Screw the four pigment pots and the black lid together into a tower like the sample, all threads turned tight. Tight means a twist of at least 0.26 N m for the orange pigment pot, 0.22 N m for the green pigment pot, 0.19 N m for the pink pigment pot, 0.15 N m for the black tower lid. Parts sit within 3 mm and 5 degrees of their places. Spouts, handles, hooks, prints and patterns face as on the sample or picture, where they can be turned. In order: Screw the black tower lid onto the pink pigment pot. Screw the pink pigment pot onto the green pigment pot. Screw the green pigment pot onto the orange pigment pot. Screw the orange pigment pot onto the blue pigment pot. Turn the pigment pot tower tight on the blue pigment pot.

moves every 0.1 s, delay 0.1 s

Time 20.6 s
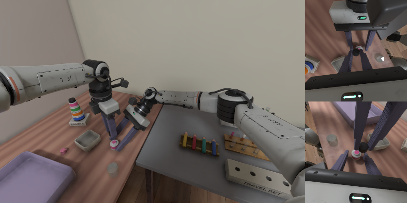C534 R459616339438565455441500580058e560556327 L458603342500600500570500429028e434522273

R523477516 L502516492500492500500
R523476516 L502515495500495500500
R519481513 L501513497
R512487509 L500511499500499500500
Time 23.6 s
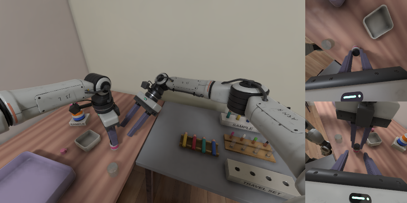C534 R471604348438565455441499580058e567549328 L459611340501600500452500588028e426532273

L500506499500557500500
L499506500500557501500
L499506500500557501500
L500505500500557500500
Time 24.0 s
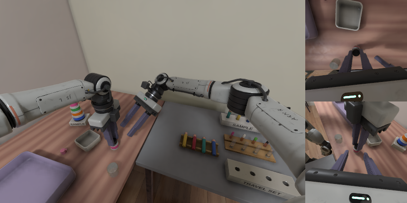C534 R471604348438565455441499580058e567549328 L459612340501600500533500595028e425534273

L500504500500557500500
L500504500500557500500
L500503500499556500500
L500502499499556500500
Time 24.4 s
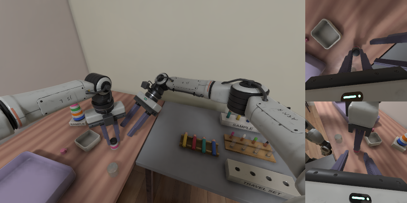C534 R471604348438565455441500580058e567549328 L459612340500600500592500539028e425536273

L500502499500548500500
L500502500500527500500
hold
hold
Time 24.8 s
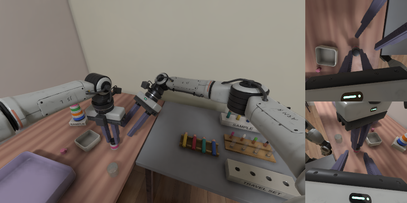C534 R471604348438565455441500580058e567549328 L459612340500600499597500476028e425537273

L500501500500501500513
hold
hold
hold
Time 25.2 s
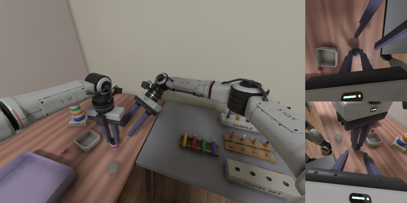C534 R471604348438565455441500580058e567549328 L459612340500600500597500475029e425537273

L500500500500498500500
L500500500500481500500e501496500
L500500500500459500500
L500500500500447500500
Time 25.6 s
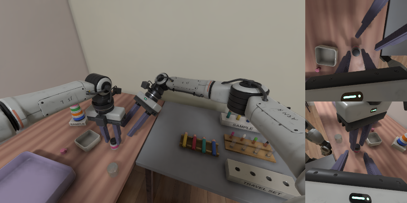C534 R471604348438565455441500580058e567549328 L459612339500600499599500486041e425536273

L501500499500445500500
L500500500500445500500
L500500500500444500500
L500500500500444500500
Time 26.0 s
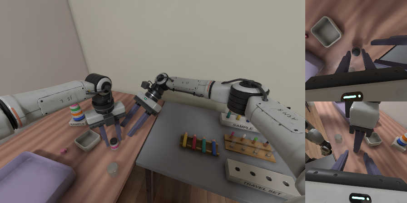C534 R471604348438565455441500580058e567549328 L459612339500600500579500562041e425535273

L500500500500444500500
L500500500500444500500e501495500
L500500500501444500500
L501500500501444500500
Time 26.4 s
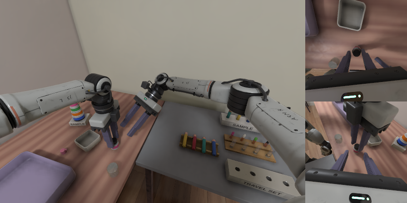C534 R471604348438565455441500580058e567549328 L459612340500600500506500600041e426534273

L500500500500444500500
L500500501500444499500
L500500501500444500500
L499500500500444500500
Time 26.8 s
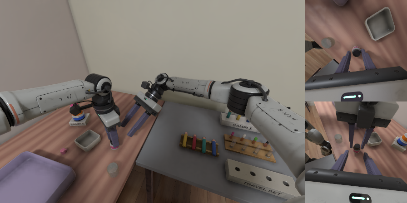C534 R471604348438564455441500580058e567549328 L459612340501600500430500571041e426532273

L500500499500446500500e502491499
L500500499500463500500
L500500500500485500500
hold
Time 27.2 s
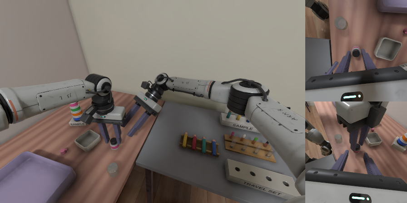C534 R471604348438565455441500580058e567549328 L459612340500600500400500507041e427530273

hold
L500500502
L501500503
hold
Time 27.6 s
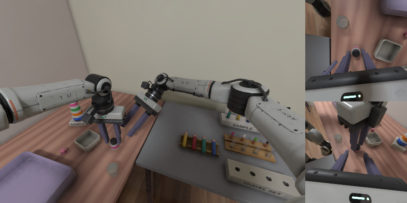C534 R471604348438565455441500580058e567549328 L459612340500600500400500504041e427530273

hold
hold
L500500500501500500460
hold
L499499500500500500500
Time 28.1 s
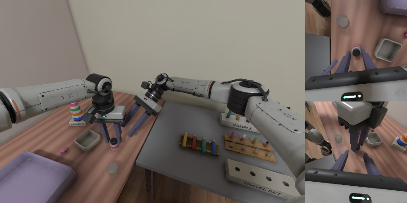C534 R471604348438564455441500580058e567549328 L459612340500600501400500505041e427530273

hold
hold
hold
L500501500500513500500
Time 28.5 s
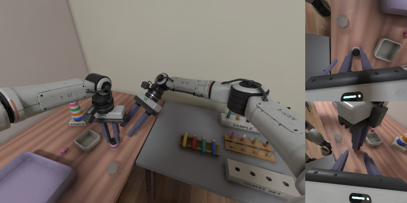C534 R471604348438565455441500580058e567549328 L459612340500600501400500505028e427530273

L500502500500535500500
L500503500500550500500
L500503500500555501500
L500504500500556501500
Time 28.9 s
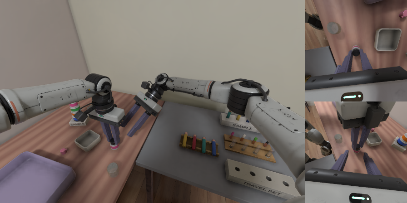C534 R471604348438565455441499580058e567549328 L459612340501600501412500547027e427531273

L499504500500556500500
L499505500499556500500
L499506500500556501500
L500506500500557500500
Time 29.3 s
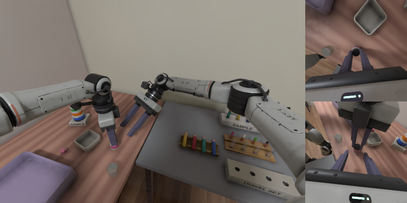C534 R471604348438565455441499580058e567549328 L459612340501600500475500597027e426534273

L500507499500557500500
L500507500500556500500
L500507500500556500500
L500507500500556500500
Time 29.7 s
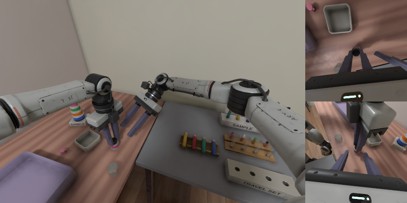C534 R471604348438565455441499580058e567549328 L459612340501600500555500583027e426536274

L500507500500557500500
L500507500500557500500
L500507500500556500500
L500507500500544500500
